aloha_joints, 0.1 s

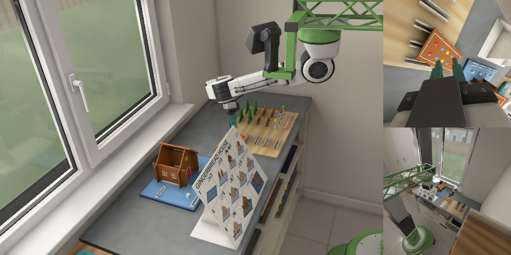R joints -14 72 105 71 -82 -96 81, 743 -157 109, -27 34 -90, -55 71 43, 27. Torso joints 603. Base. Camera 130 1259 1052, 45 -73 -52, -88 -46 -11
[-0.253, 1.263, 1.831, 1.245, -1.425, -1.678, 1.418, 0.29, 0.603, 0.000, 0.000, 0.000]

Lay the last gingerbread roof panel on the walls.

[-0.124, 1.267, 1.855, 1.134, -1.412, -1.717, 1.550, 0.29, 0.605, 0.000, 0.000, 0.000]
